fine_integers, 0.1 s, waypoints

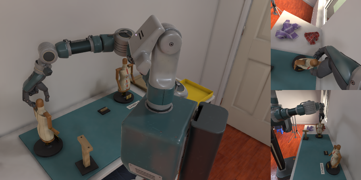R 595 -52 288, -13 -16 -98, 66 73 -21, 41, tips 15 19 125, 24 75 126, 7 75 126, -10 40 66, -22 39 60. Base. Camera -102 528 891, 34 -77 -54, -90 -43 5
59450,-5248,28793,-10988,-28577,3026,4081,1518,1906,12452,2412,7470,12560,662,7505,12550,-1000,4001,6590,-2166,3875,5979,0,0,0

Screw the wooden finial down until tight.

59377,-5188,28813,-7036,-30063,3145,4080,1526,1891,12453,2409,7475,12557,660,7594,12548,-1004,3994,6593,-2143,3871,5974,-75,32,-3
